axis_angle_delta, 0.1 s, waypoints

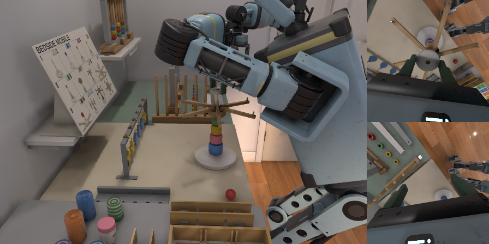R 404 -297 322, 0 0 -100, -100 3 0, 110. L 356 23 296, -1 2 -100, -83 56 1, 57. Base. Camera 6 1000 653, 41 -80 -43, -89 -45 -1

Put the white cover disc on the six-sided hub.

right position: 0.0 0.0 0.0; rotation: -0.02 0.16 0.99 0.4
left position: -3.0 -1.6 -0.6; rotation: -0.60 -0.12 -0.79 1.6; gripper: 4.7
